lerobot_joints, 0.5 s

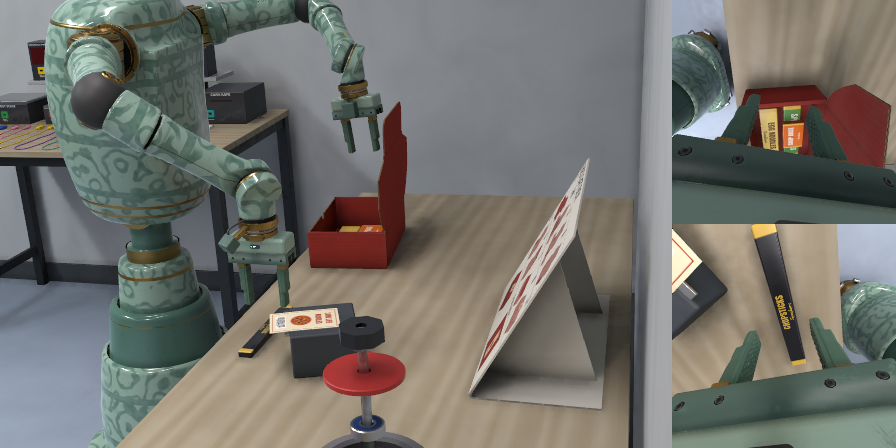R joints 89 67 -120 92 103 -63 -40, 419 -439 67, 1 1 -100, -99 12 -1, 57. L joints 105 38 -118 104 107 -74 -17, 483 182 190, 12 -3 -99, 96 -25 12, 54. Torso joints 374. Base. Camera 906 -1857 686, -23 92 -31, 97 22 -7
{"right_j1.pos": 89.1, "right_j2.pos": 67.1, "right_j3.pos": -119.9, "right_j4.pos": 91.7, "right_j5.pos": 103.3, "right_j6.pos": -63.1, "right_j7.pos": -39.8, "right_grip.pos": 52, "left_j1.pos": 105.2, "left_j2.pos": 38.1, "left_j3.pos": -117.5, "left_j4.pos": 104.2, "left_j5.pos": 107.2, "left_j6.pos": -74.4, "left_j7.pos": -17.5, "left_grip.pos": 49, "t1.pos": 374.2, "forward.pos": 0.0, "left.pos": 0.0, "turn_left.pos": 0.0}

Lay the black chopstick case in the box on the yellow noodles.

{"right_j1.pos": 82.1, "right_j2.pos": 61.7, "right_j3.pos": -121.5, "right_j4.pos": 84.4, "right_j5.pos": 101.2, "right_j6.pos": -53.5, "right_j7.pos": -43.9, "right_grip.pos": 52, "left_j1.pos": 105.1, "left_j2.pos": 38.0, "left_j3.pos": -117.6, "left_j4.pos": 104.1, "left_j5.pos": 107.1, "left_j6.pos": -74.3, "left_j7.pos": -17.5, "left_grip.pos": 49, "t1.pos": 374.9, "forward.pos": 0.1, "left.pos": -0.1, "turn_left.pos": 0.0}
